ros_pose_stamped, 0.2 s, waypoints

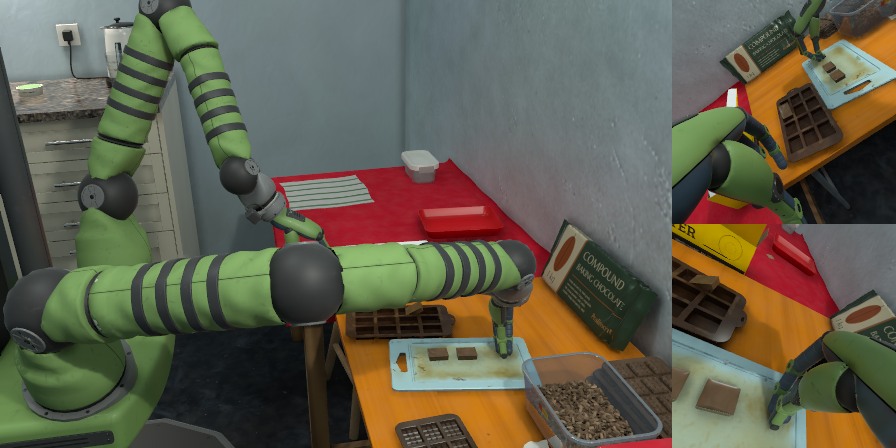R 793 -146 23, 6 -4 -100, 38 92 -1, 0, tips 15 37 146, 23 48 144, 6 45 144. L 451 68 97, 0 0 -100, -100 6 0, 39, tips 16 -2 145, 15 -79 143, 6 -34 81. Camera 373 -1097 718, 12 91 -40, 99 -14 -4
right_pose: {position: {x: 0.7925, y: -0.1461, z: 0.0228}, orientation: {x: 0.196, y: 0.980, z: -0.011, w: 0.034}}
right_gripper: {position: 0.0000}
right_thumb: {thumb_x: 0.0151, thumb_y: 0.0372, thumb_z: 0.1457}
right_index: {index_x: 0.0230, index_y: 0.0478, index_z: 0.1439}
right_middle: {middle_x: 0.0059, middle_y: 0.0451, middle_z: 0.1441}
left_pose: {position: {x: 0.4506, y: 0.0685, z: 0.0974}, orientation: {x: -0.686, y: 0.727, z: -0.002, w: 0.001}}
left_gripper: {position: 0.0395}
left_thumb: {thumb_x: 0.0155, thumb_y: -0.0017, thumb_z: 0.1453}
left_index: {index_x: 0.0153, index_y: -0.0785, index_z: 0.1434}
left_middle: {middle_x: 0.0061, middle_y: -0.0338, middle_z: 0.0811}

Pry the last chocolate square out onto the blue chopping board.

right_pose: {position: {x: 0.7904, y: -0.1430, z: 0.0276}, orientation: {x: 0.196, y: 0.980, z: -0.011, w: 0.034}}
right_thumb: {thumb_x: 0.0150, thumb_y: 0.0402, thumb_z: 0.1457}
right_index: {index_x: 0.0230, index_y: 0.0478, index_z: 0.1429}
right_middle: {middle_x: 0.0059, middle_y: 0.0451, middle_z: 0.1431}
left_pose: {position: {x: 0.4507, y: 0.0686, z: 0.0974}, orientation: {x: -0.686, y: 0.727, z: -0.002, w: 0.000}}
left_thumb: {thumb_x: 0.0151, thumb_y: -0.0015, thumb_z: 0.1453}
left_index: {index_x: 0.0153, index_y: -0.0786, index_z: 0.1434}
left_middle: {middle_x: 0.0063, middle_y: -0.0334, middle_z: 0.0808}
